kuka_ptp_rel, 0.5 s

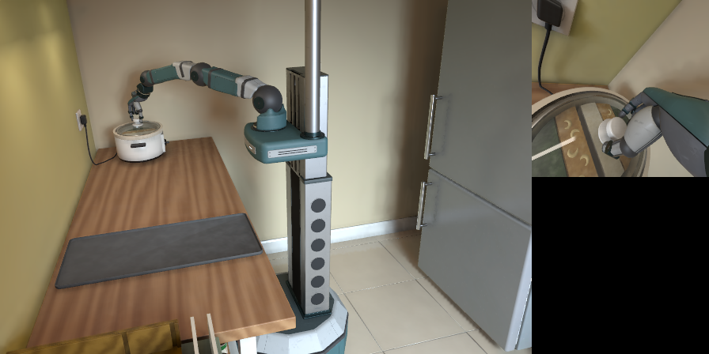R joints 50 71 32 41 3, 588 -603 187, 2 2 -100, 61 -79 0, 34, tips 15 13 125, 15 81 125, 7 43 74. Torso joints 726. Base. Camera 437 1579 711, -20 -90 -38, -97 24 -4

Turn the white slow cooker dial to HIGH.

PTP_REL {A1 0.63, A2 -6.08, A3 3.06, A4 2.72, A5 2.13}
